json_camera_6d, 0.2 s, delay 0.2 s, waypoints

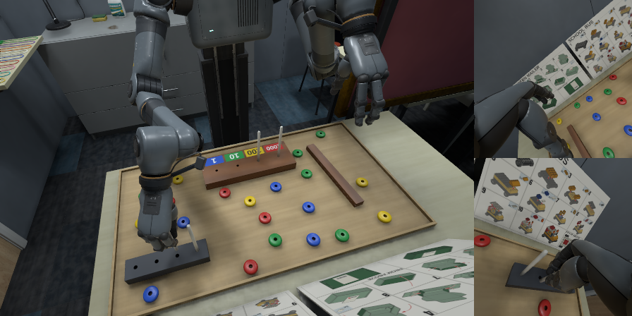R -149 180 566, 5 65 76, -12 76 -64, 0, tips 17 40 124, 24 56 125, 6 53 125, -13 40 64. L 248 -121 547, 4 69 72, -26 -69 67, 96, tips 17 13 122, 29 -106 123, 6 -107 125, -13 -40 67. Base. Camera 631, -4 -69 -72
{"right": {"position": [-0.149, 0.180, 0.566], "rotation": [0.991, 0.061, -0.116, -0.122, 0.755, -0.644], "gripper": 0.000, "thumb": [0.017, 0.040, 0.124], "index": [0.024, 0.056, 0.125], "middle": [0.006, 0.053, 0.125], "ring": [-0.013, 0.040, 0.064]}, "left": {"position": [0.248, -0.121, 0.547], "rotation": [-0.964, 0.220, -0.152, -0.264, -0.691, 0.673], "gripper": 0.096, "thumb": [0.017, 0.013, 0.122], "index": [0.029, -0.106, 0.123], "middle": [0.006, -0.107, 0.125], "ring": [-0.013, -0.040, 0.067]}, "base": [0.000, 0.000, 0.000]}

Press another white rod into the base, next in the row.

{"right": {"position": [-0.147, 0.141, 0.594], "rotation": [0.998, -0.002, -0.056, -0.035, 0.758, -0.651], "gripper": 0.000, "thumb": [0.018, 0.045, 0.123], "index": [0.025, 0.054, 0.125], "middle": [0.006, 0.050, 0.123], "ring": [-0.013, 0.040, 0.061]}, "left": {"position": [0.246, -0.121, 0.547], "rotation": [-0.964, 0.220, -0.151, -0.264, -0.690, 0.674], "gripper": 0.096, "thumb": [0.017, 0.013, 0.122], "index": [0.029, -0.106, 0.123], "middle": [0.006, -0.107, 0.125], "ring": [-0.013, -0.040, 0.066]}, "base": [0.000, 0.000, 0.000]}
